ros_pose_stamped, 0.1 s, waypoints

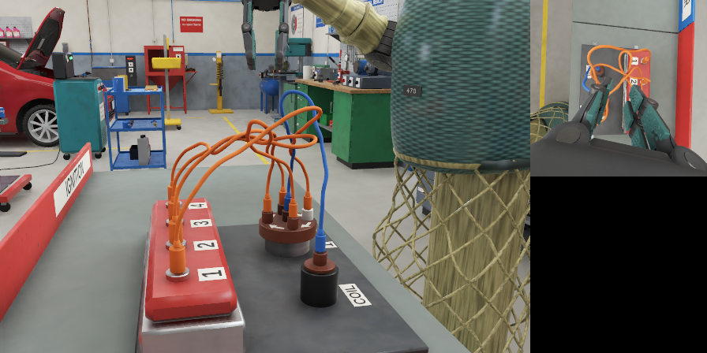R 783 220 385, 21 31 -93, 84 -55 0, 30. Base. Camera 1170 864 384, -50 -83 -25, -86 52 0
pose: {position: {x: 0.7830, y: 0.2203, z: 0.3849}, orientation: {x: -0.863, y: -0.469, z: -0.168, w: 0.089}}
gripper: {position: 0.0302}
base: {forward: 0.0000, left: 0.0000, turn_left: 0.000}

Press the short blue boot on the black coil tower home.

pose: {position: {x: 0.6922, y: 0.2591, z: 0.3780}, orientation: {x: -0.923, y: -0.337, z: -0.175, w: 0.060}}
base: {forward: 0.0000, left: 0.0000, turn_left: 0.001}
